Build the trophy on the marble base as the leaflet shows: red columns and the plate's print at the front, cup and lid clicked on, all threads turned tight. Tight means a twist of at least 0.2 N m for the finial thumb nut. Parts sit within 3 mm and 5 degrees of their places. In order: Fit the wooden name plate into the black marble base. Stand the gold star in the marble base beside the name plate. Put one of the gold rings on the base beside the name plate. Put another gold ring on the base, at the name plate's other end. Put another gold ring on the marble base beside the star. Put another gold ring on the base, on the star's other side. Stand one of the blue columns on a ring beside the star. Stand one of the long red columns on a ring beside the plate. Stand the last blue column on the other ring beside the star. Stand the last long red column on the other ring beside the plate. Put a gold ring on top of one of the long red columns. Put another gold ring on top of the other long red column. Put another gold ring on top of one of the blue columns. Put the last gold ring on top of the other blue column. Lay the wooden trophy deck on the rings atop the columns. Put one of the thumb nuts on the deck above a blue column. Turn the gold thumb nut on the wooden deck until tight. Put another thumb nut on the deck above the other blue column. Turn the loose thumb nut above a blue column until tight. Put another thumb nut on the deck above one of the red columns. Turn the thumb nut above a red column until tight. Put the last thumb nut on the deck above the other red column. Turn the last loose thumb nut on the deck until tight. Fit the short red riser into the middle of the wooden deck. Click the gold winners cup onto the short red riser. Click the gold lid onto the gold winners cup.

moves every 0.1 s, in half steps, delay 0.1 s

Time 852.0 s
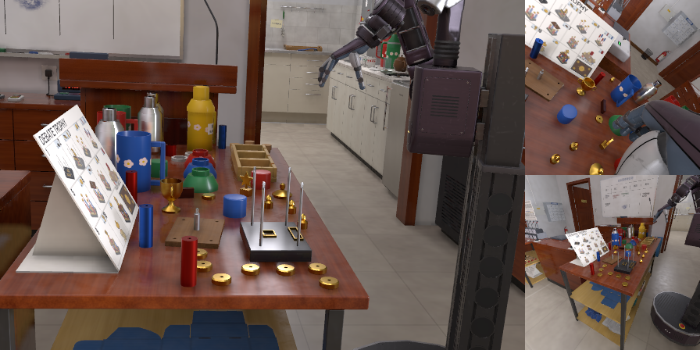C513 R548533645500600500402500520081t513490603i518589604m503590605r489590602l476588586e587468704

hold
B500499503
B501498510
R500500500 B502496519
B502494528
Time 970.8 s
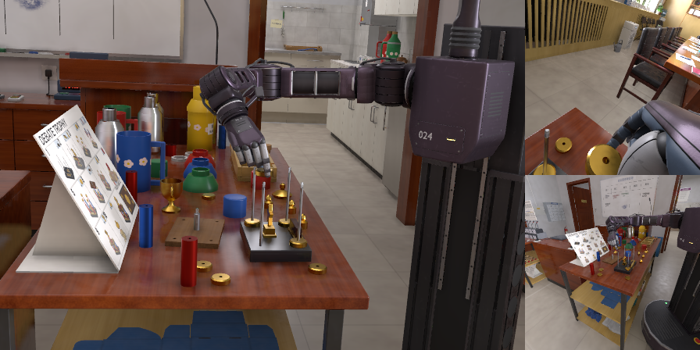C513 R502570564534593512532500405020t513516604i513558605m505537553r492536547l482535543e500533642

R502500500t500506499i500494499
Rm500500501r500500501
R502506500l501500501
R502516502
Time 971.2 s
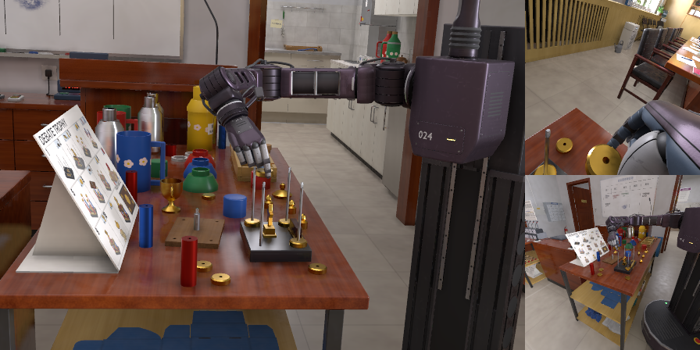C513 R502571564535593512532500405020t513515604i512559605m505537554r492536548l482535543e500533642

R502522502
R502520502
R502512500
hold
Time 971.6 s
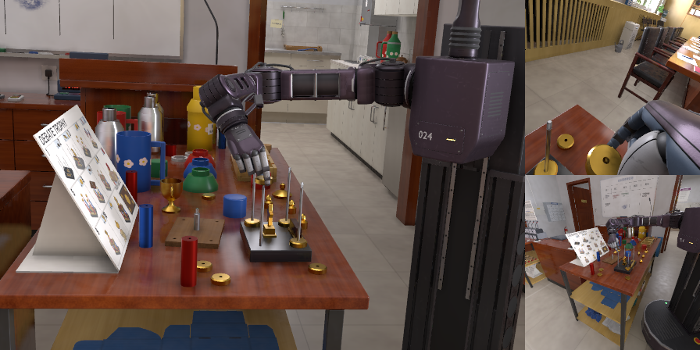C513 R502575564535593512532500405020t513515604i512559605m505537554r492536548l482535544e501535642

hold
hold
R502504500
R502510500
R502512500
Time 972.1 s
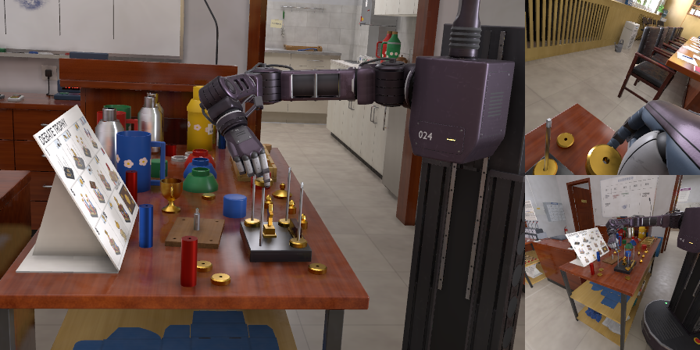C513 R502576564535593512532500405020t513515604i512559605m505537554r492536548l482535544e501536642

R502512500
hold
R502502502
hold
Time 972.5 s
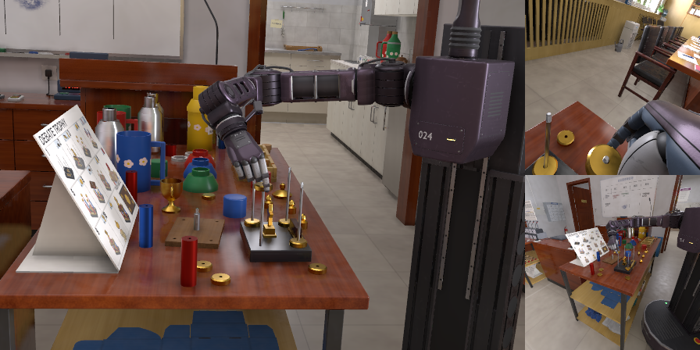C513 R502578564535593512532500405020t513515604i512559605m505537554r492536548l482535544e501537642

hold
R502498500
R502514500e500500500
R502540500e499508494
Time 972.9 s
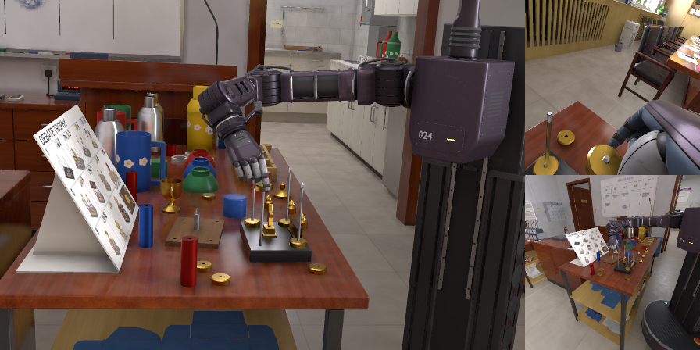C513 R502578564535593512532500405020t513515604i512559605m505537554r492536548l482535544e501537642

R502558500
R502564500
R502566500
R502566500
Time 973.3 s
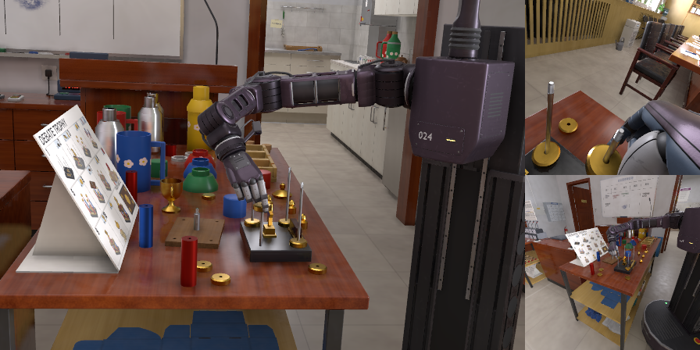C513 R502591564535593512532500405020t513515604i512559605m505537554r492536548l482535544e501540641

R502564502
R502562500
R502554500
R502538500
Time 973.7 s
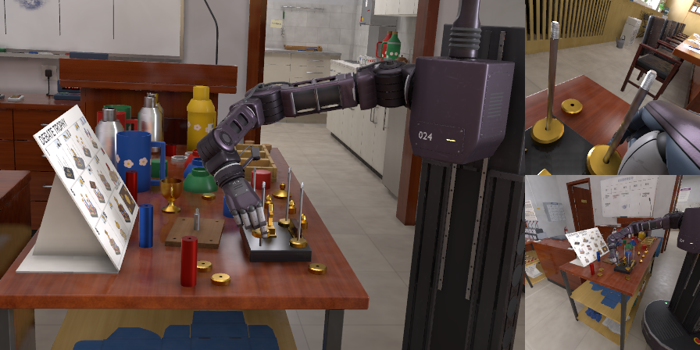C513 R502603564535593512532500405020t513515604i512559605m505537554r492536548l482535544e502547639

R502522502t500503500i501496500
Rt500501500i500499500
R502500500t500498500i500502500
Rt500496500i500504500
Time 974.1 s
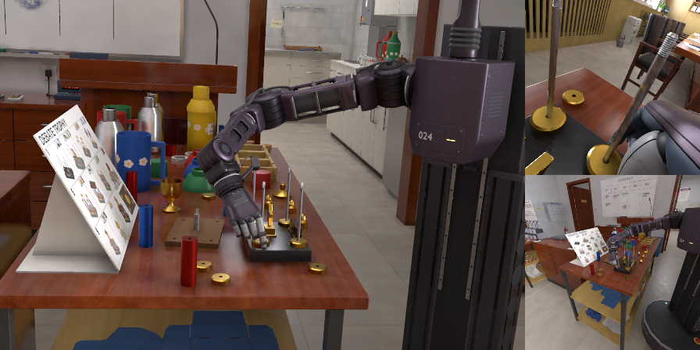C513 R502608564535593512532500405021t513515604i512560606m505537554r492536548l482535544e503549638

Rt500491500i500511500m500500502r500500501l500500501
Rt500491500i500512500m500499505r500499504l500500502
Rt499493500i500511499m500499506r500500503l500498504
Rt499496500i500502500m500500505r500498504
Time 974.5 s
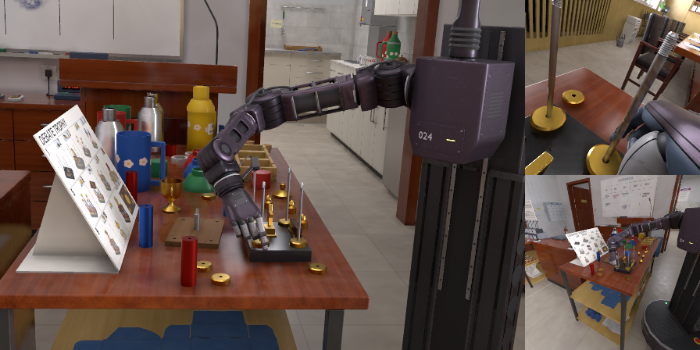C513 R502608564535593512532500405035t513506604i512571606m505537557r492535551l482535546e503549638

Ri500498500m500500503l500500502
Rm500500502r500499503l500500501
Rl500500501
Rt499500500l501499502
Rt499501500r500500501
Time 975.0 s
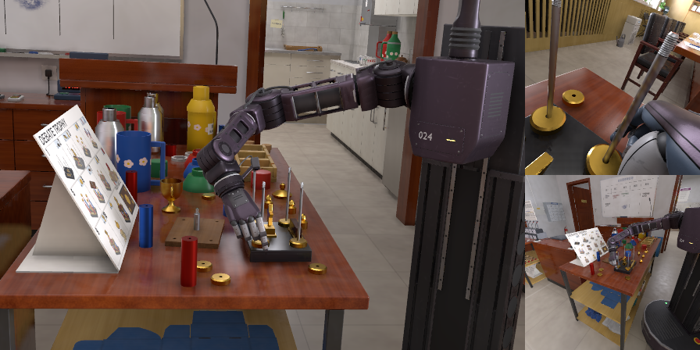C513 R502608564535593512532500405037t513504605i512571605m505536562r492534555l482533549e503549638

R502492500
R502456500t499502500e496474509
R502414500t500504500e490454512
R502392500
R498392502i500499500
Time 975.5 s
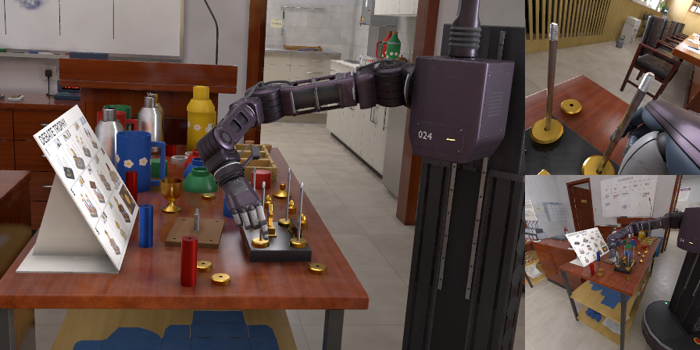C513 R502599564535593511532500405035t512506605i512571605m505536562r492534556l482532550e502544640

R478398504501508504500t501504500i501495500
R453418509500516508500t501500500i500499500
R427454514496524513500t500501500
R408488520497530515500
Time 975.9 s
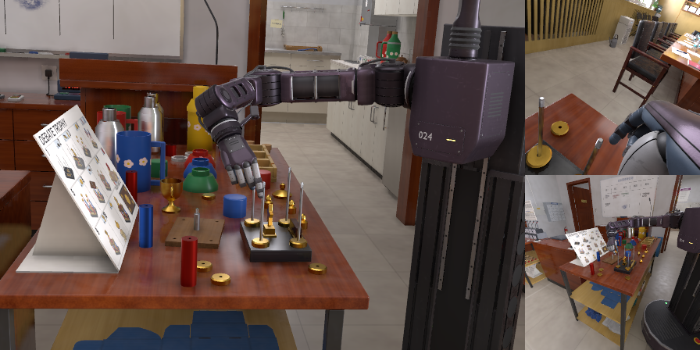C513 R497579565532594509526501404030t513509605i513568605m505536562r492534556l482532550e501536643

R400512522498534519500e503496516
R402522520498534521500t500501500i500498500e502496510
R402524520500534520500i500499500
R402524520502534520500t500501500i500499500
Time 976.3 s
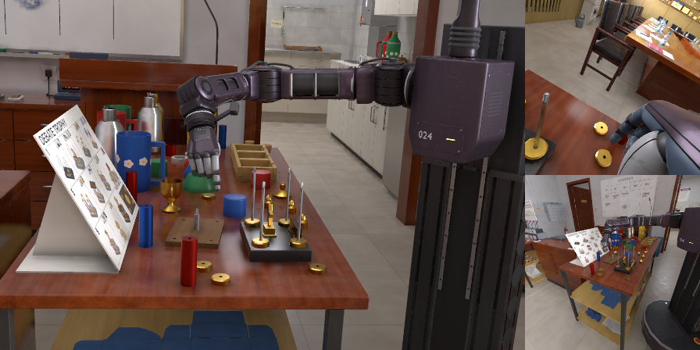C513 R476580569522598501503500400030t513510605i513569605m505536562r492534556l482532550e501535646

R400526520502534520500
R400526520504534520500t500501500i500499500
R402526518506534519500
R407524516506532519500
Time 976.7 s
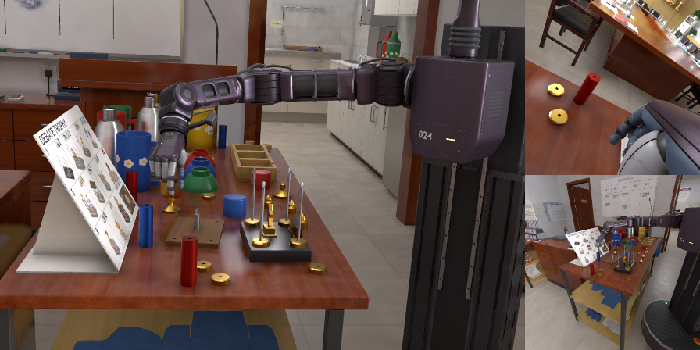C513 R454585573509600498479500402029t513510605i513568605m505536562r492534556l482532550e501536642

R443516509503520514500
R478506504502508508500
hold
hold
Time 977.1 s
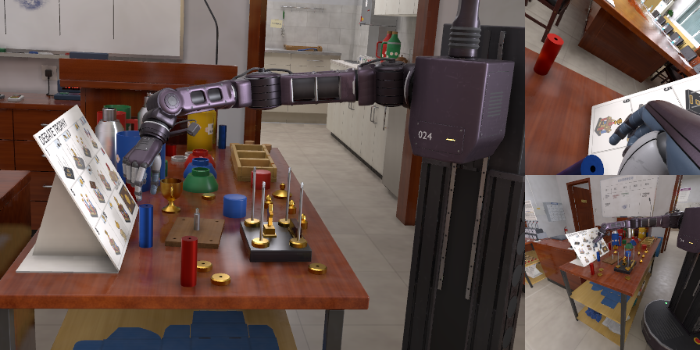C513 R440589575500600500464500407028t513511605i513567605m505536562r492534556l482532550e500538636

hold
Ri500502500m500500501
Rt500495501i501507501m500501510
Rt500487501i504514501m499509527
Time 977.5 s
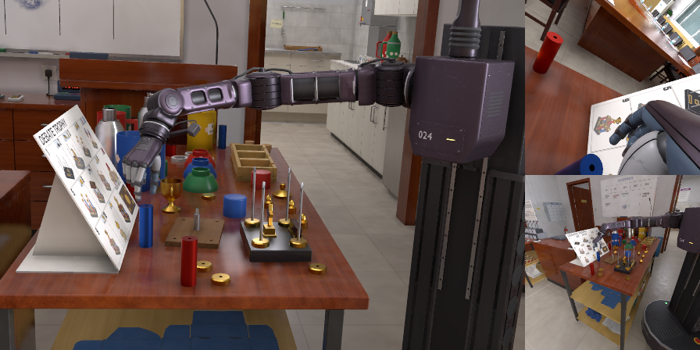C513 R440589575500600500464500407029t513511605i513568605m505536563r492534556l482532550e500538636

Rt500484500i505515500m499533539
Rt500485498i505513498m500550530
Rt500491498i504508498m501542514
Rm501521502
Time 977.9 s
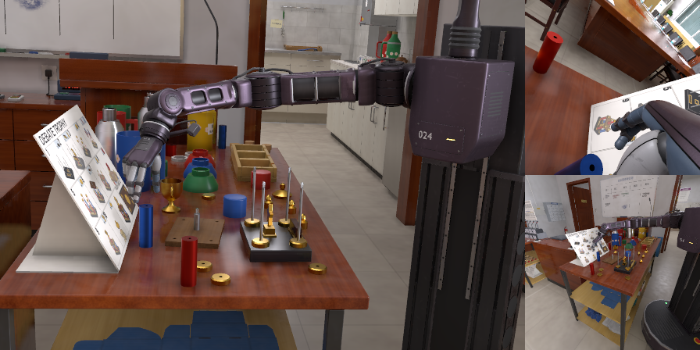C513 R440589575500600500464500407069t513494605i518585606m504567604r492534556l482532550e500538636

Rm501508499
hold
Rt500511501i500488501m500489500
Rt500515501m500488500
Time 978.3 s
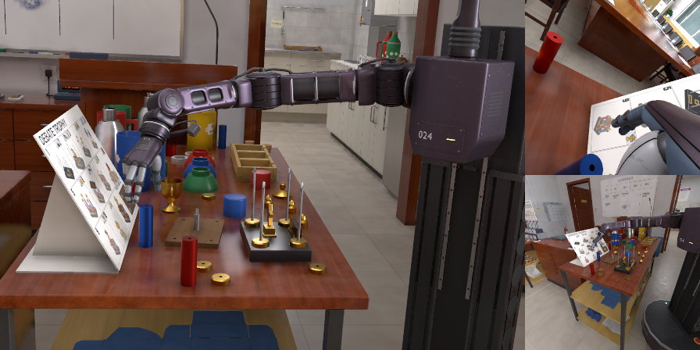C513 R440589575500600500464500407081t513490604i520589605m505589605r492534556l482532550e500538636

Rt500514500i500488500m500488500
Rt500511500i500489500m500488500
Rt500503500i500497500m500497500
Rt500509500i500495500m500495499r500500498l500501499
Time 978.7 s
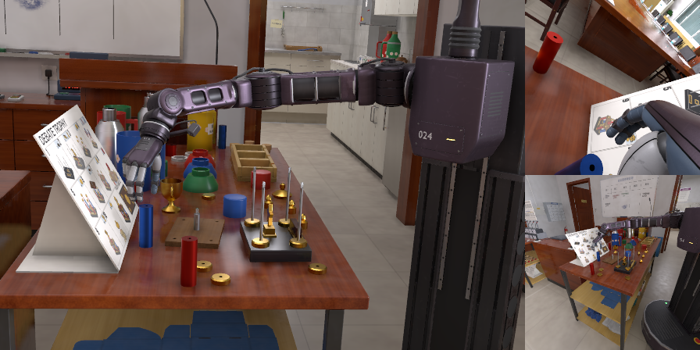C513 R440589575500600500464500407054t513507604i520573605m505574605r492534556l482532550e500538636

Rt500502500i500500499m500499500r499500500l500501500
Rt500506500i500497500m500496500r500500499l500500499
Rt500499500i500498500r500500501l500500501
Rt500504500l500499500
R504510499t500498500
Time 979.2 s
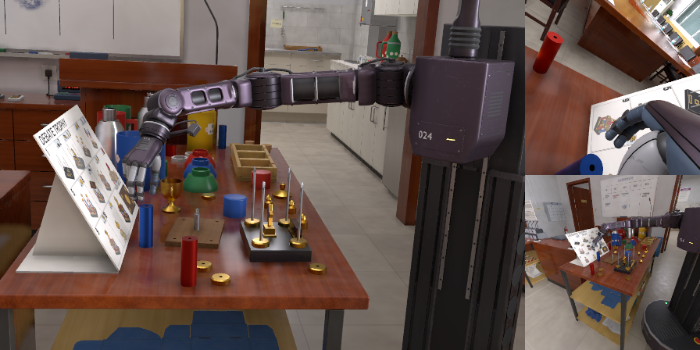C513 R440589575500600500464500407043t513513605i520569605m505568605r492534555l482533550e500538636

R504534499500502498500
R502548500
R502546500500500500500
R504532499
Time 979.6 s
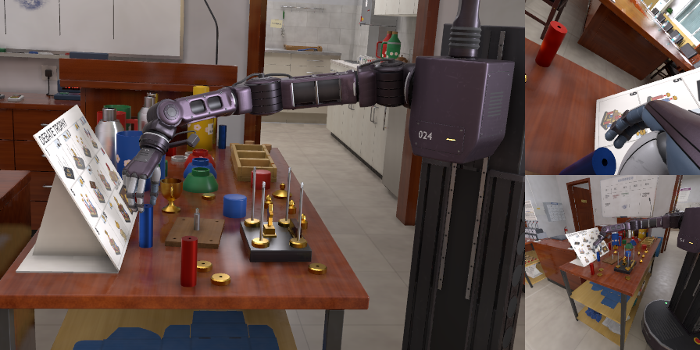C513 R440596575501600500463500407044t513511605i520568605m505568605r492534556l482532550e501541635

R504514501
hold
hold
Rt500505500i500495500m500495500
hold
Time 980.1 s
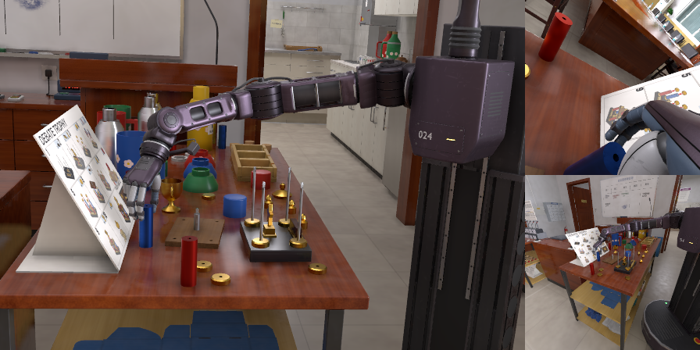C513 R441599575500600500463500407044t513511605i520568605m505568605r492534556l482532550e501543634

Rt500505500i500495500m500495500
Rt500504500i500495500m500495500
Rt500504500i500495500m500495500
Rt500504500i500495500m500495500
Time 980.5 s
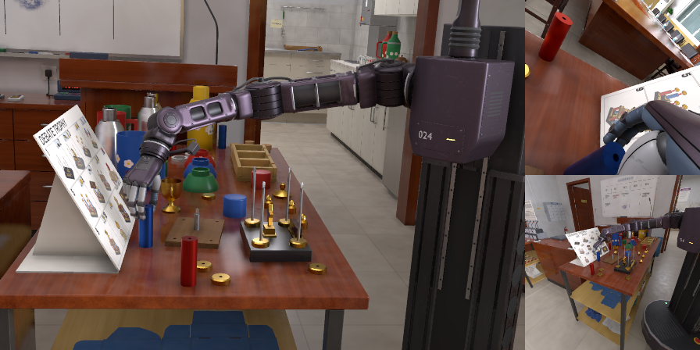C513 R440599575500600500463500407032t513517605i520561605m505561605r492534556l482532550e501543634

Rt500505500i500495500m500495500
Rt500505500i500495500m500495500
Rt500502500i500499500m500499500
Rt500507498i500498499m500498499r500500499l500501500
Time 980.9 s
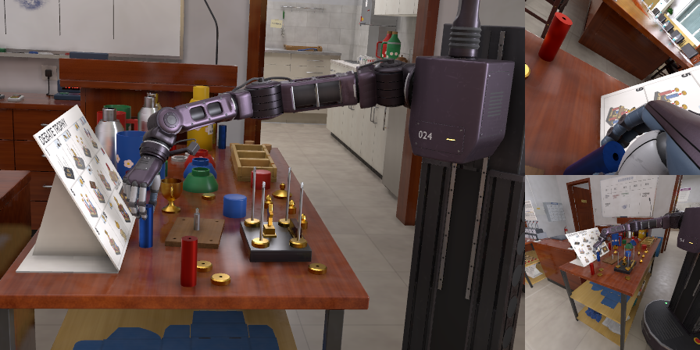C513 R440599575500600500463500407024t513519605i520556606m505556606r492534556l482532550e501543634

Rt501512497i499496499m500496498r500500497l501501498
Rt501513496i499494498m500494497
Rt501512497l501500498
Rt501512497i499492498m500493498r500500498l500500498
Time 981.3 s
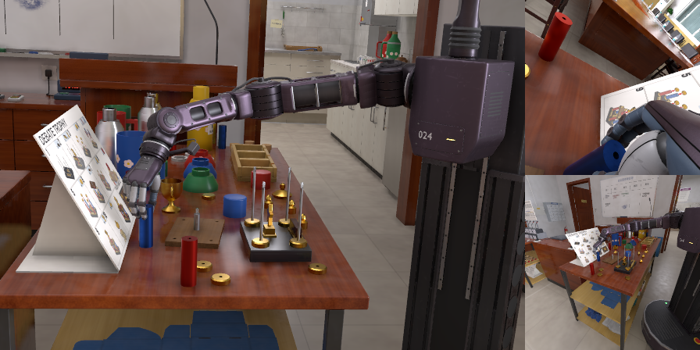C513 R440599575500600500463500407023t513521604i520557605m505556605r492534553l482533548e501543634

Rm500494498r500500498
Rr500500498l500500498
hold
Rt501513497i499493498r500500498l500501498
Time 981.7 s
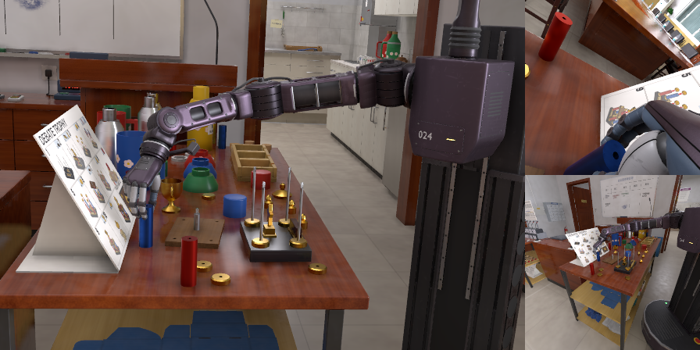C513 R440599575500600500463500407022t513521604i520556605m505556605r492534551l482533546e501543634

hold
hold
R504496501r500501498l500501499
hold
hold
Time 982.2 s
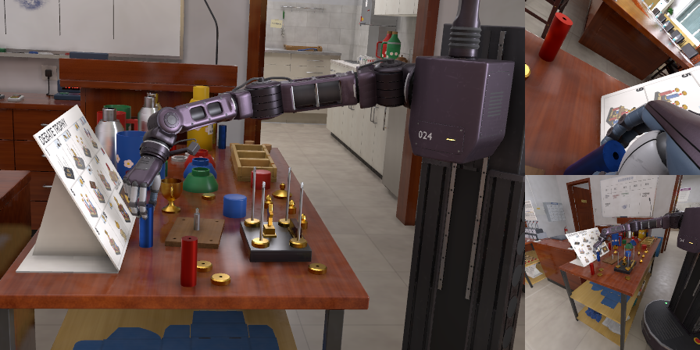C513 R441599575500600500464500407022t513521604i520556605m505556605r492534548l482535544e501543634

hold
R510488498e495486507
R518478496r500501499l500500499
R534460495
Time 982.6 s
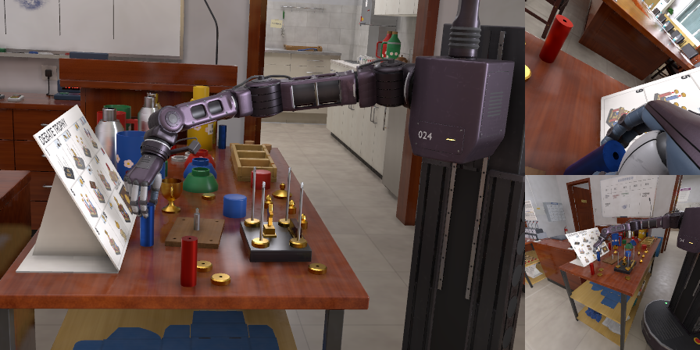C513 R441598575500600500463500407022t513521604i520556605m505556605r492535548l482535543e501542635

R551444492
R571432488
R585428485
R591428484500500498500
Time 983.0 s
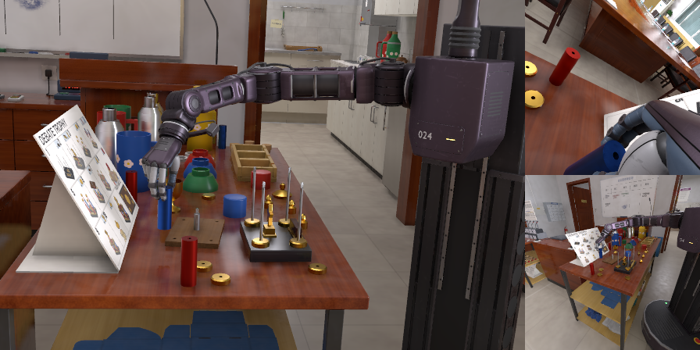C513 R453586573500600500463500407022t513521604i520556605m505556605r492535547l481535542e501535645

R593428484
R593430484
R590430482500500498500
R590428482
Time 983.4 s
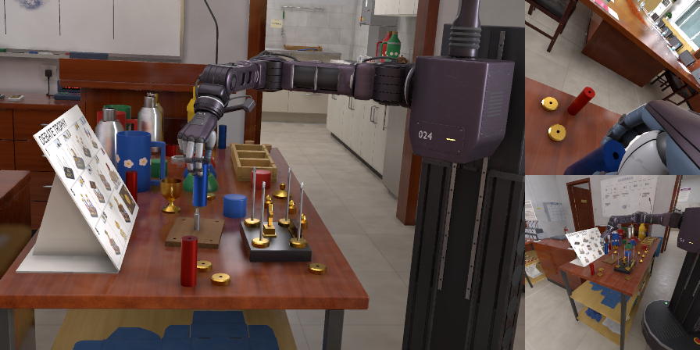C513 R470573570500600500463500407022t513521604i520556605m505556605r492535547l481535542e503529654

R590428482
R593428484500498498500e502470500
R592434482e501466494
R584460483500500498500e500476488
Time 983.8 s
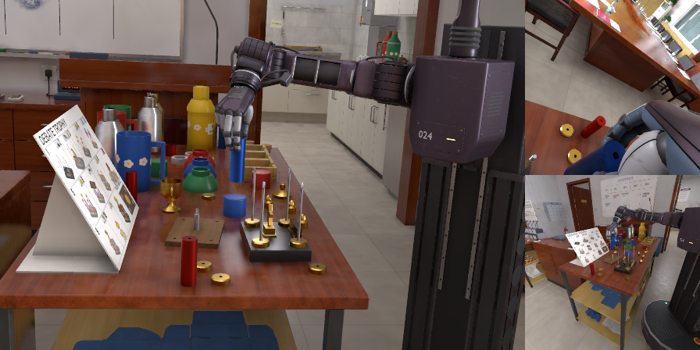C513 R491557567500600499463499407022t513521604i520556605m505556605r492535547l481535542e503524656

R573486486500500498500e498492488
R543498491
hold
hold
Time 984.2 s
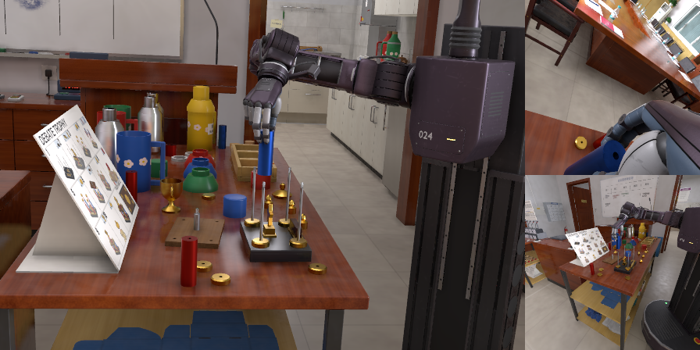C513 R503553565501600499463499407022t513521604i520556605m505556605r492535547l481535542e503521653

Rt502513497r499501500
hold
hold
hold
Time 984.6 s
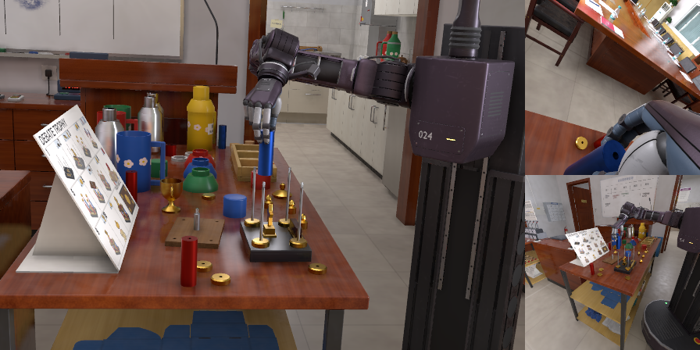C513 R503553565501600499463499407022t513521604i520556605m505556605r491536547l481535542e503521653

R502500498
hold
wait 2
R502510500
R502522502
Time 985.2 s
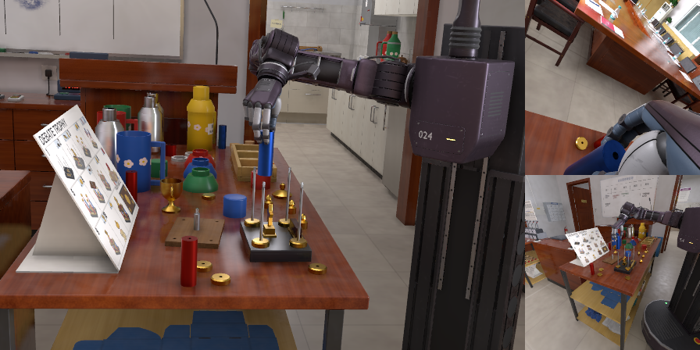C513 R503554565501600499463499407022t513521604i520556605m505556605r491536547l481535542e503521653

R502524502
R502516500
hold
R502502500
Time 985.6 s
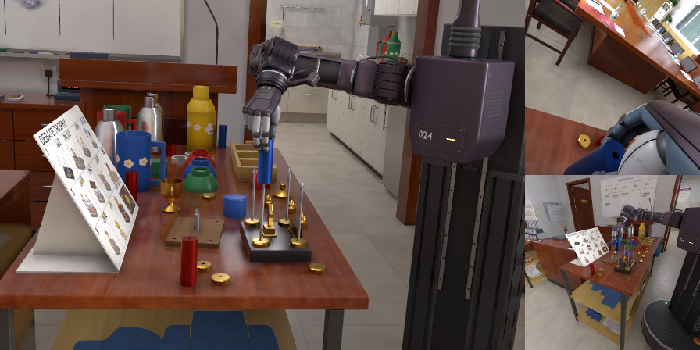C513 R502558565501600498463499407022t513521604i520556605m505556605r491536547l481535542e503522654

hold
hold
hold
R504504499
R504510499
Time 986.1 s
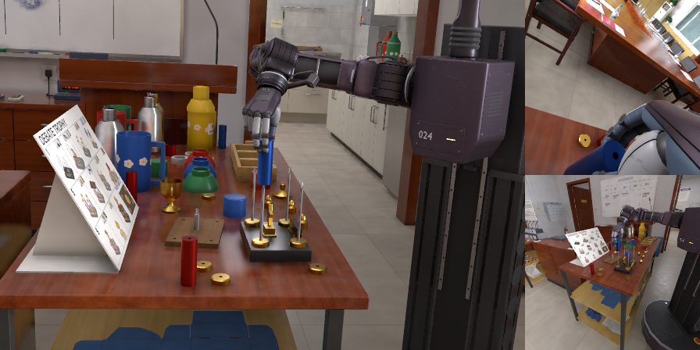C513 R502558565501600498463499407022t513521604i520556605m505556605r491536547l481535542e503523654

R502512500
R502512500
hold
hold
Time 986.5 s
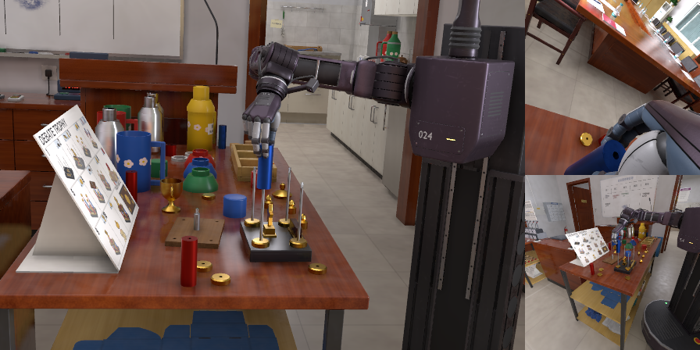C513 R503561565501600498464499407022t513521604i520556605m505556605r491536547l481535542e503523654

hold
R502498498
R502494500
R502494500
hold
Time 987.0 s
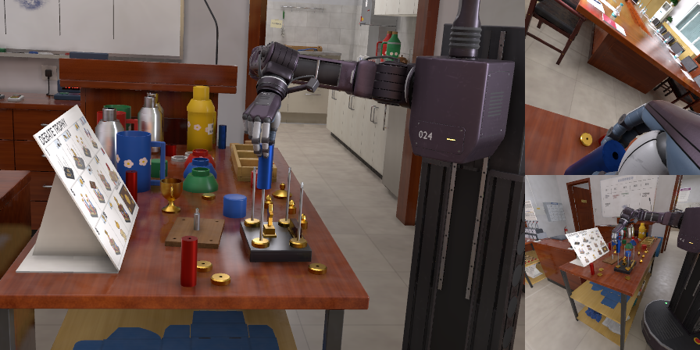C513 R503561565501600499463499407022t513521604i520556605m505556605r491536547l481535542e503523654

hold
hold
R504502499
R504506499
R504506499
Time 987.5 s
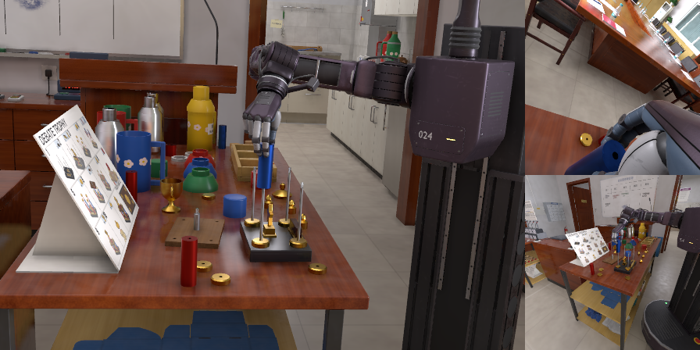C513 R503560565501600498463499407022t513521604i520556605m505556605r491536547l481535542e503523654

hold
hold
hold
hold
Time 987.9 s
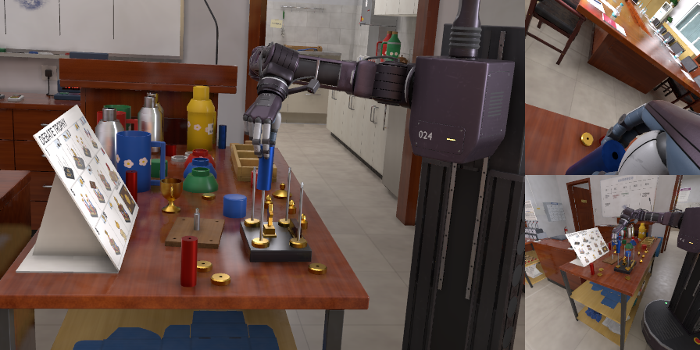C513 R503561565501600499464499407022t513521604i520556605m505556605r491536547l481535542e503524654

R502524500
R502550500
R502560500
R502560500
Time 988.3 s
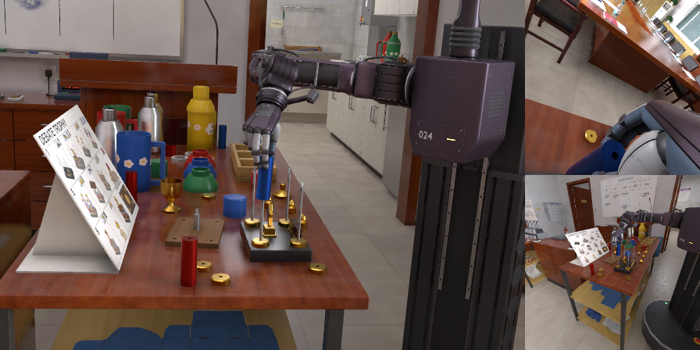C513 R503566565501600499463499407022t513521604i520556605m505556605r491536547l481535542e503526654

R504560501
R504560501
R504558501e500514498
R504554501
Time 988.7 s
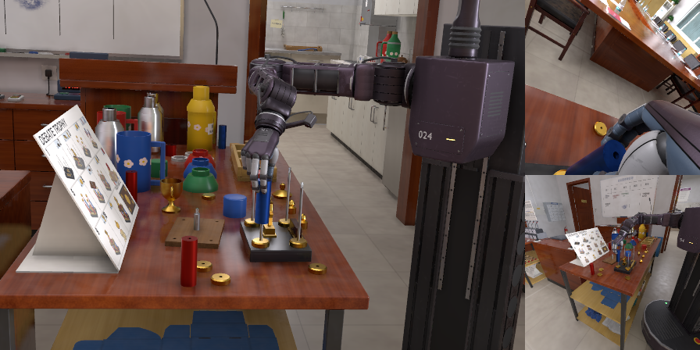C513 R503581565501600499463499407022t512521604i520556605m505556605r491536547l481535542e503530654

R504540501
R504528501t502509498i499494499m500496499
R504514499t501503500i500498500m500498500
Rt500499500i500501500m500501500
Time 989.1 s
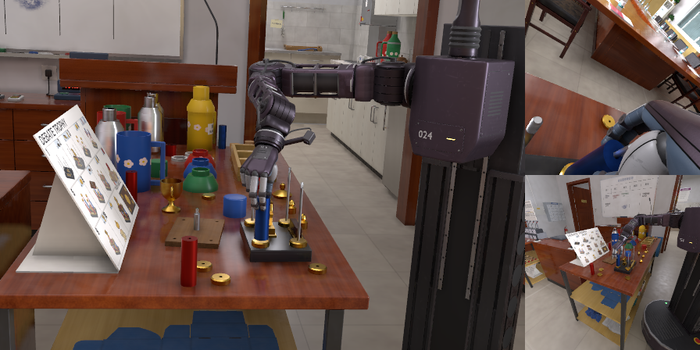C513 R503588565501600499463499407022t512521604i520557605m505557605r491536547l481535542e503533653

Rt500497500i500503500m500503500
Rt500495500i500505500m500505500
Rt501492500i500508500m500509500r500499504l500499503
Rm500506500r500499503
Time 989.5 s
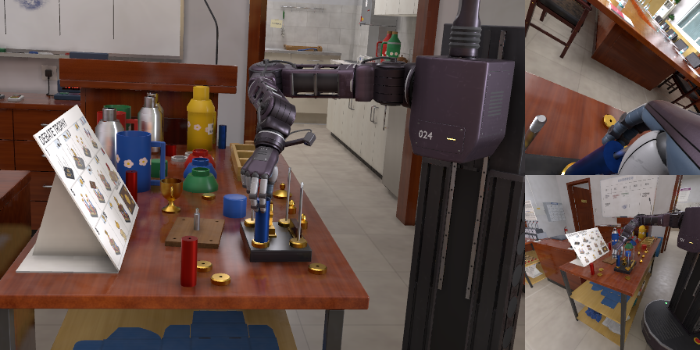C513 R503589565501600499464499407031t512517605i520561606m505561606r491536547l481535542e502533653

Rt500497500r500498505l501499505
Rr500500503l501500502
Rr500501503
Rr500500502l500500501
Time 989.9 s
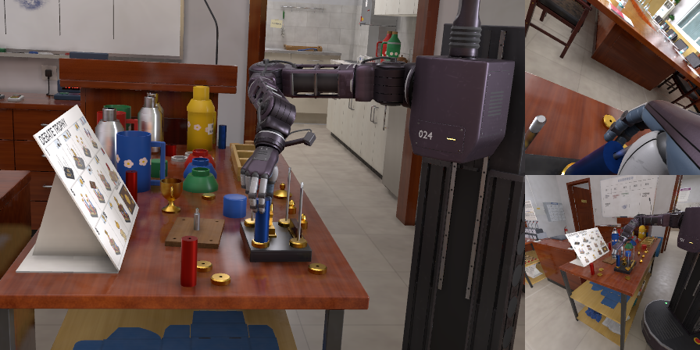C513 R503589565501600499464499407041t512512605i520566606m505566606r491535553l482534547e502533653

hold
hold
R499456504500502500500r500500501l500500501
R490416512500504500500
R468420535500514500500
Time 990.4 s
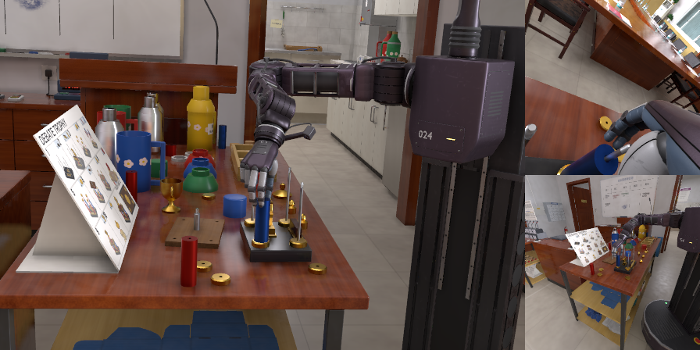C513 R502583565501600498463499407041t512513605i520566606m505566606r491535554l481534548e503532654

R444450558502526500500r500499501l501500501
R429476575502532500500
R424494580502532500500t500499500m500501500
R424500578500534500500l500499501
